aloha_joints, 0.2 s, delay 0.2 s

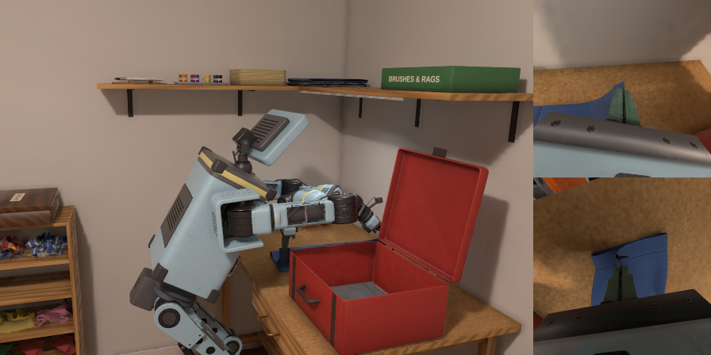R joints 125 11 -99 124 -98 68 -61, 319 56 96, 2 25 -97, 7 96 25, 3. L joints 112 2 -86 64 42 -55 55, 727 -74 150, 73 -25 -63, -32 -95 1, 2. Torso joints 372. Base. Camera -266 -1648 767, 28 94 -21, 96 -28 2
[1.962, 0.037, -1.497, 1.114, 0.741, -0.965, 0.966, 0.02, 2.176, 0.198, -1.730, 2.167, -1.705, 1.180, -1.072, 0.03, 0.372, 0.000, 0.000, 0.000]

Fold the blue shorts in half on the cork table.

[1.896, -0.067, -1.540, 0.951, 0.746, -0.887, 0.940, 0.00, 2.122, 0.231, -1.800, 2.189, -1.798, 1.151, -1.067, 0.06, 0.373, 0.000, 0.000, 0.000]
